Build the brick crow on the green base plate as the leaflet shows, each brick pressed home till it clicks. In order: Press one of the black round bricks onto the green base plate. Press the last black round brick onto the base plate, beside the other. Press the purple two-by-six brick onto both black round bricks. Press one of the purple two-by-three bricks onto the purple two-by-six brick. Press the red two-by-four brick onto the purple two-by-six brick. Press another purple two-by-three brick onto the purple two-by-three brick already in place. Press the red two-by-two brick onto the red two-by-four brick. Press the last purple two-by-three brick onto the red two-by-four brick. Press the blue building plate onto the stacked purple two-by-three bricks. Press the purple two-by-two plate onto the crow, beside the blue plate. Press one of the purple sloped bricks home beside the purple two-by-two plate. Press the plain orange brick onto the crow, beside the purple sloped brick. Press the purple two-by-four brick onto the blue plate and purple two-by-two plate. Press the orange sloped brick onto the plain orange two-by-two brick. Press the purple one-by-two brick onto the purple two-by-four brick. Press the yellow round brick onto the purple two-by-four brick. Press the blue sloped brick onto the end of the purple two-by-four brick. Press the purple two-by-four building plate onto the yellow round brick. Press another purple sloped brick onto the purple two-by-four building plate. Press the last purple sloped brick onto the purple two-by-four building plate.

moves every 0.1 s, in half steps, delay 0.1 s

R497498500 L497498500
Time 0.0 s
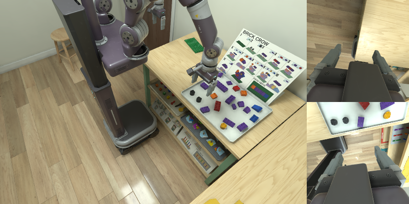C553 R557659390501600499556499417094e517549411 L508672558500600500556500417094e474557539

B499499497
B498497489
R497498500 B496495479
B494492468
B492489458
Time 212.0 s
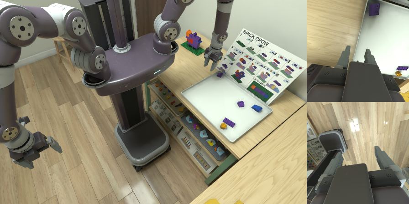C553 R395659305499600499417499444094e416550346 L587688455500600501559501419044e568563452

L509520392497502500500
L509520392497502500500
L509518392
L509520392497502500500
L509520392497502500500
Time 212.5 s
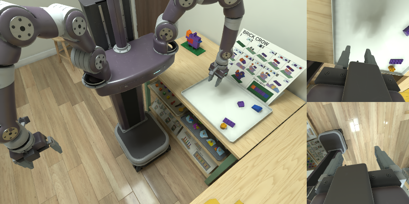C553 R395659305499600499417499444094e416550346 L589693427500600501558501419044e572568431

L509520392
L509520392497502500500
L512520392
L509520392
L509518392499502498500
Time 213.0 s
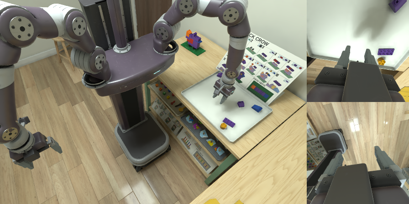C553 R395659305499600500417499444094e416550346 L592698398500600501557501418044e572574411

L511518393
L511520396497502500500
L510518401
L507514420497502500500
L504510441
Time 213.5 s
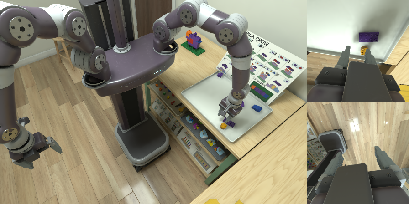C553 R395659305499600500417499444094e416550346 L594703374500600501556501417044e569584394

L503506466
L502502487
hold
hold
hold
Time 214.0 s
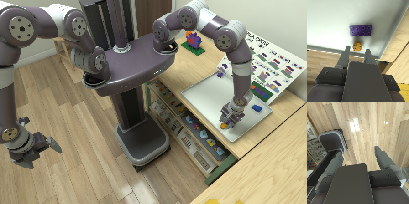C553 R395659305499600500417499444094e416550346 L595704365500600500555500417044e568588390

hold
hold
hold
L498498504
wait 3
L498512501
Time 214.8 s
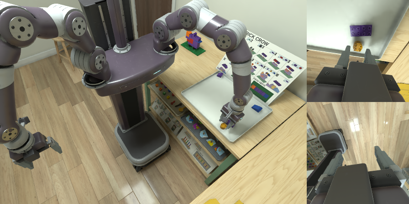C553 R395659305499600500417499444094e416550346 L595704365500600500555500417044e568588390

L497526503
L497532503
L500530503
L500526503
L500520503
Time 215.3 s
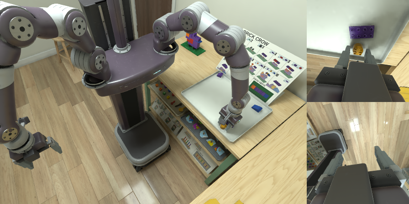C553 R395659305499600500417499444094e416550346 L594711365500600500555501417044e569593389

hold
hold
hold
hold
L498500501500502500460
L498500501500502500460
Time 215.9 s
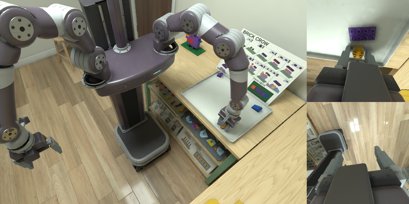C553 R395659305499600500417499444094e416550346 L594713366500600500555500417044e569595389

L500498503500500500460
L501498502500498500490
L501498502500500500490
L498498501500500500490
hold
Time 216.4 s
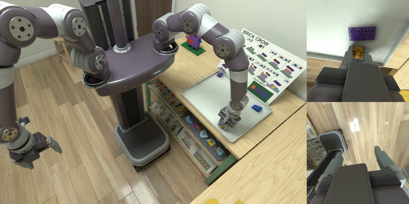C553 R395659305499600500417499444094e416550346 L594713366500600501555501417030e569596389

hold
hold
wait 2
L501476504
L501454510
L497444537500492500500
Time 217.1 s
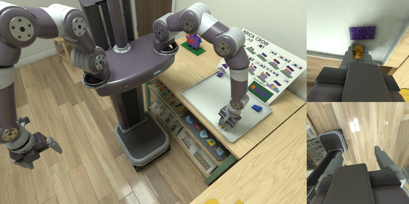C553 R395659305499600500417499444094e416550346 L594710366500600500555500417030e569594389

L493452569500482500500
L493462593500474500500
L492472607501472502500
L492478613501470502500
L490478614501470502500
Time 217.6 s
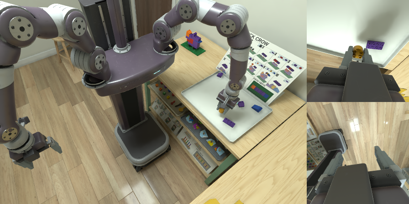C553 R395659305499600500417499444094e416550346 L593700387500600499570499428030e570579400

L490478614501470502500
L492478613503470500500
L490478614503470500500
L491478616503470500500
L491478616500470500500
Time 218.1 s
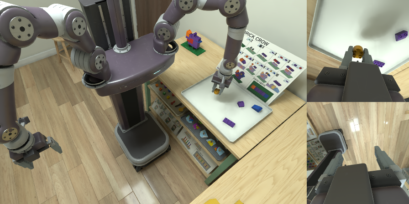C553 R395659305499600500417499444094e416550346 L591694416500600500587500450030e572571420

L490478614501470502500
L492480613503470500500
L493480614503470500500
L491480616503470500500
L491480616501470502500
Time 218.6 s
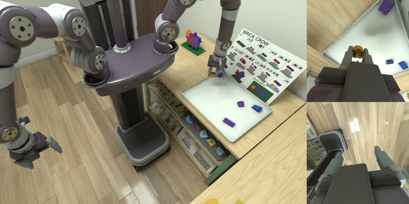C553 R395659305499600500417499444094e416550346 L589689446500600499597500475030e571565442

L491482616501470502500
L491484616503470500500
L491486616503468500500
L491486616503468500500
L491486616503470500500
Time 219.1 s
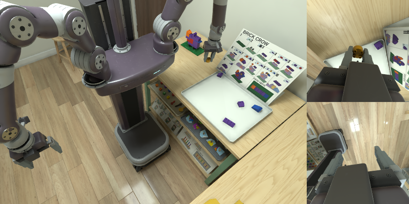C553 R395659305499600500417499444094e416550346 L587684476500600499600500503030e565562462

L491486616501470502500
L493486614501470502500
L490488614501470502500
L491488616503470500500
L491488616503470500500
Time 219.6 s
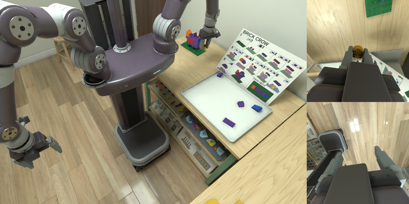C553 R395659305499600500417499444094e416550346 L585681505500600499596500529030e559565479

L493486614503470500500
L493486614503468500500
L492488613503470500500
L491492606503472500500
L494500585503478500500
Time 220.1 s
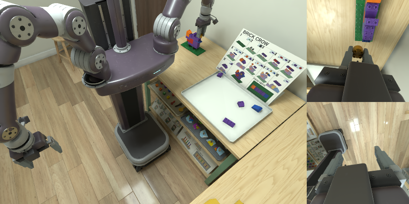C553 R395659305499600499417499444094e416550346 L583678532500600499585500552030e554572493

L497506561503484500500
L499506533
L501502510502496499500
L500500500500498500500
hold
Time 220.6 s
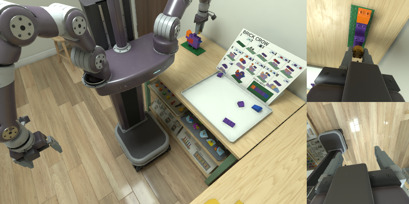C553 R395659305499600499417499444094e416550346 L583679546500600500578500562030e553580499

hold
hold
hold
L500498497
L500498494
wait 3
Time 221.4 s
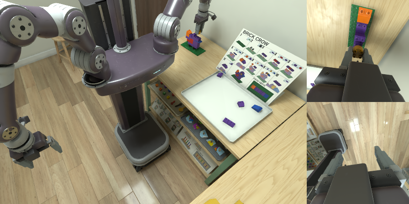C553 R395659305499600499417499444094e416550346 L583679546500600500578500562030e553580499

L497508500500502500500
L497516503
L497522503
L498522501
L497520500
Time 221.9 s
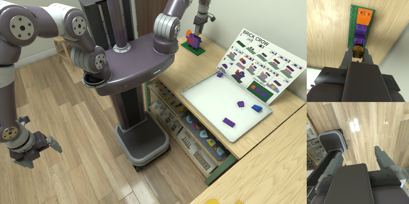C553 R395659305499600499417499444094e416550346 L582683546500600500579500562030e553582500

L498514501
L498512501
L499510498
hold
hold
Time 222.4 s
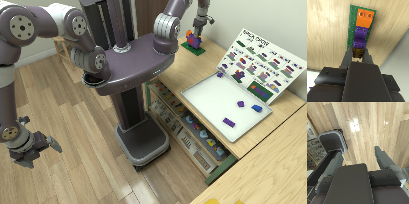C553 R395659305499600499417499444094e416550346 L582686547500600500579500562030e553586501

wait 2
L500504497500502500500
L500508497
L500514497
L500518497
hold
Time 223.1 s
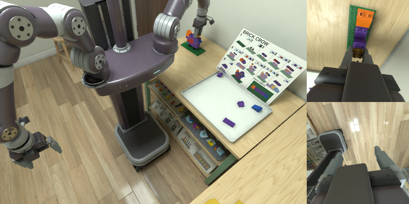C553 R395659305499600500417499444094e416550346 L582687547500600500579500561030e553586501

hold
L500506497
L500500497
hold
hold
hold
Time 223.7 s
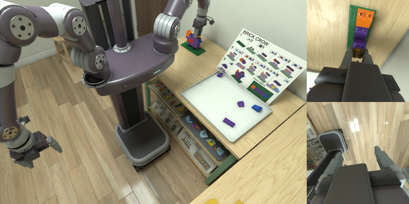C553 R395659305499600499417499444094e416550346 L582687547500600500579500561030e553586501

L499498498500500500512
hold
hold
L502498499
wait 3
L500476497
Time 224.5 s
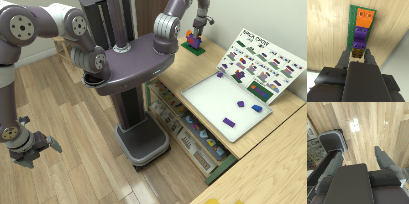C553 R395659305499600499417499444094e416550346 L582687547500600500579500561042e553586501

L503454492
L515452466499500498500
L530468434
L542482411496500498500
L549494400495500497500
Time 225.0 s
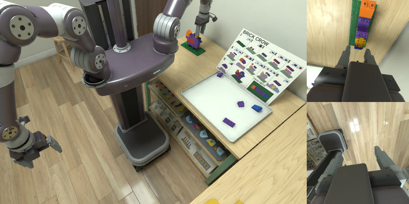C553 R395659305499600499417499444094e416550346 L585679540501600500579499561042e555577496

L550500396495500497500
L550500393495500497500
L550500393495500497500
L550500393495500497500
L550500393493500495500
